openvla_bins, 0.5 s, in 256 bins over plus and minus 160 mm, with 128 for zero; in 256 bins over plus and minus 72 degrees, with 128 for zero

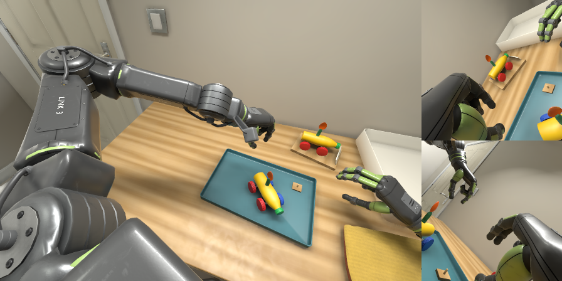R 379 130 496, -50 -5 86, -35 -90 -25, 56, tips 15 11 124, 24 82 125, 7 82 125, -10 40 66, -22 39 60. L 147 3 527, 21 63 75, -87 47 -15, 14, tips 15 -26 124, 15 -68 125, 6 -43 74, -10 -41 66, -21 -39 60. Base. Camera 1350, 0 -72 -69

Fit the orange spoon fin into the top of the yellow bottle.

128 128 128 128 128 128 149 128 128 128 128 128 128 128 128 128 128 128 128 128 128 128 118 106 147 129 123 121 39 128 128 128 128 128 128 128 128 128 128 128 128 128 128 128 128 128 128
